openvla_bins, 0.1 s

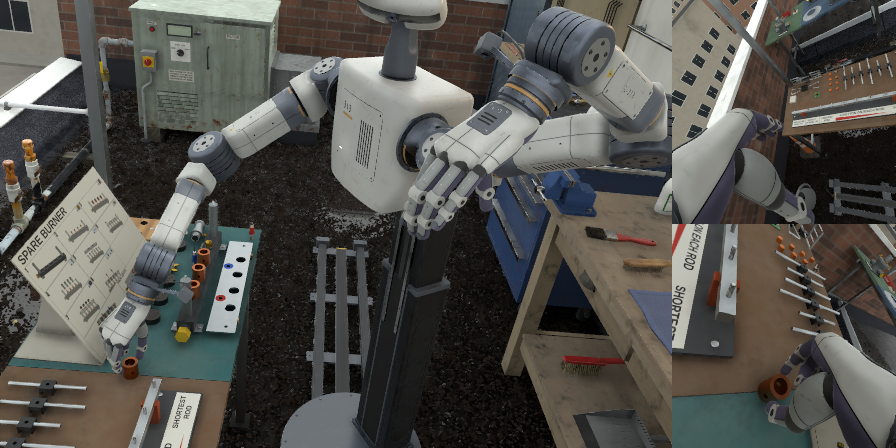R -440 293 1263, -10 85 52, -51 41 -76, 23, tips 15 21 124, 15 73 125, 6 44 74, -10 40 66, -21 39 59. L 136 -16 707, -10 85 52, 87 -18 47, 96, tips 15 12 123, 21 -106 124, 4 -106 125, -13 -107 122, -28 -104 102. Base. Camera 1832, 10 -85 -52

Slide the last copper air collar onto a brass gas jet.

128 129 129 128 128 128 68 128 128 128 128 128 128 128 128 128 128 128 128 128 128 128 128 128 128 128 128 128 255 128 128 128 128 128 128 128 128 128 128 128 128 128 128 128 128 128 128
